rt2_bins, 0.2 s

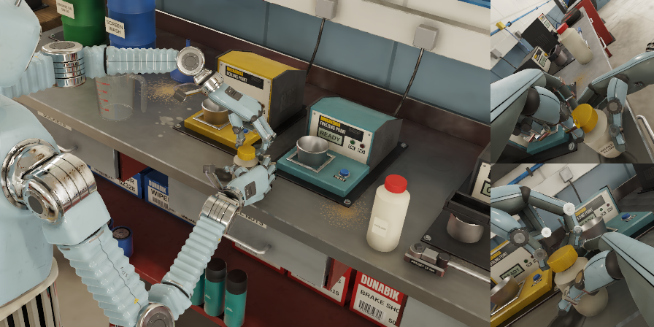R 596 -190 52, 40 87 -30, 91 -41 3, 55, tips 15 55 129, 25 125 128, 6 128 127, -11 130 123, -28 124 107. L 610 -197 106, 1 0 -100, -25 97 0, 29, tips 16 -67 127, 25 -118 128, 6 -108 126, -10 -65 58, -22 -62 51. Camera -483 -907 950, 69 45 -57, 58 -81 6

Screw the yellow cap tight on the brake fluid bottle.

0 128 128 128 128 128 128 161 128 128 128 128 128 128 128 128 128 128 128 128 128 128 128 129 128 128 128 128 129 222 128 128 128 128 128 128 128 128 128 128 128 128 128 128 128
